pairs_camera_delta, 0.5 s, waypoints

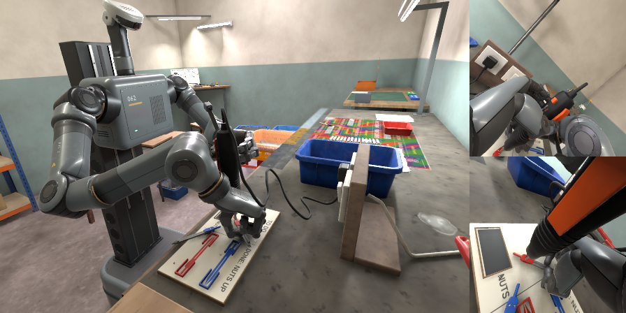R 24 175 526, 3 93 37, 99 -7 10, 0, tips 17 34 108, 24 53 110, 6 45 63, -13 39 58. L -13 -7 511, -30 43 -85, -94 1 33, 37, tips 18 -18 124, 26 -72 124, 6 -71 124, -13 -38 59. Base. Camera 370, -5 -93 -37

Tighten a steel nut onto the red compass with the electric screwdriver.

R: position x=+0 y=-1 z=+0 grip=+1 thumb thumb_x=+3 thumb_y=+9 thumb_z=-4 index index_x=-1 index_y=-8 index_z=-5 middle middle_x=+0 middle_y=+0 middle_z=+0 ring ring_x=+0 ring_y=+1 ring_z=+0 | L: position x=+0 y=-1 z=+0 rotation rx=-0.1 ry=+0.0 rz=+0.0 grip=-15 thumb thumb_x=+5 thumb_y=-36 thumb_z=-11 index index_x=-1 index_y=+18 index_z=-5 middle middle_x=+0 middle_y=+17 middle_z=-7 ring ring_x=+0 ring_y=+0 ring_z=+0 | base forward=+0 left=+0 turn_left=+0.0
